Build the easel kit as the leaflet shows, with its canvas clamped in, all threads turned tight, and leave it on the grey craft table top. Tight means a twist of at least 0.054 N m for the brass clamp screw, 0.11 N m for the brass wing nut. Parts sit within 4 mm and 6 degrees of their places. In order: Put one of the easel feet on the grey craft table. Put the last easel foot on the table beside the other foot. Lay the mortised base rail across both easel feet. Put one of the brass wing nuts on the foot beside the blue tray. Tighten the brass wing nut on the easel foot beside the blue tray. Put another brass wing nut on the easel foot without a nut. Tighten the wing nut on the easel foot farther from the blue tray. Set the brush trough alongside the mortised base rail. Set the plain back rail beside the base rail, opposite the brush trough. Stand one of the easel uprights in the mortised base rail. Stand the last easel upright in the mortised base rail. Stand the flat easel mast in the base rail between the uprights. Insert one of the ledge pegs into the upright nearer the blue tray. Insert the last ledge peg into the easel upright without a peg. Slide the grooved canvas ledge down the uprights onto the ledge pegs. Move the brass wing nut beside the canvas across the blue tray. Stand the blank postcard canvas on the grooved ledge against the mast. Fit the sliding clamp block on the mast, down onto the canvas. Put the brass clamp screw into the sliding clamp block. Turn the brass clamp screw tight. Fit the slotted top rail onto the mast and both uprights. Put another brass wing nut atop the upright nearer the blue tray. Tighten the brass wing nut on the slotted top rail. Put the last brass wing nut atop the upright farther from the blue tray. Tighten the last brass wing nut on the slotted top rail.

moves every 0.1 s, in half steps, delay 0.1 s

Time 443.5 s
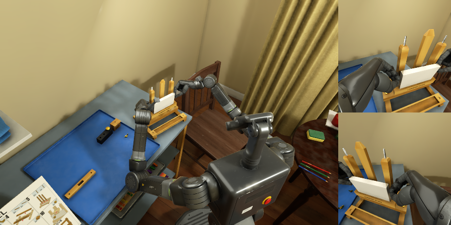C546 R524739520442574465437487576000t514538623i523546623m506549625r490541560l479540554e619747475 L488739490545574550563513423000t513461623i523454623m506451625r490459560l478459555e478762390

R510500502 L497500493
R520494502 L494496482
R538486496i500501501 L494488470i500499500
R560478487 L498480454500502502500i499501500
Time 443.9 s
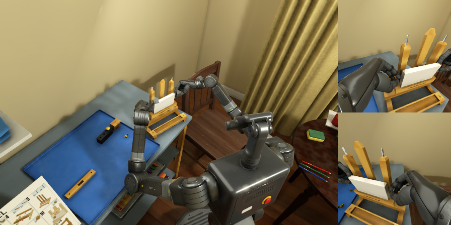C546 R526739521443574464436487576000t514539623i525551625m506549625r490541560l479540554e620747475 L487739488546573550563513423000t514460623i525449625m506451625r490459560l478459555e477762389

R582474479i499498500 L503474439497506503500
R600476492 L486476442496518507500
R612484515 L452482457495536515500i500501500
R615492536 L419500476497548524500
